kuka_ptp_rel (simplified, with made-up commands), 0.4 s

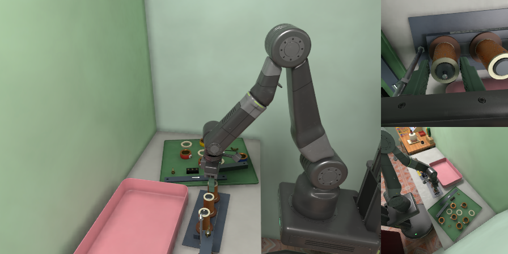R joints -11 30 111 0 39 12, 427 4 99, 0 0 -100, 3 100 0, 44. Torso joints 431. Base. Camera 313 818 795, 21 -86 -48, -97 -22 -3

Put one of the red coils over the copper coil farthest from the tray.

PTP_REL {A1 0.04, A2 -1.60, A3 -0.59, A4 -0.02, A5 2.17, A6 -0.02}
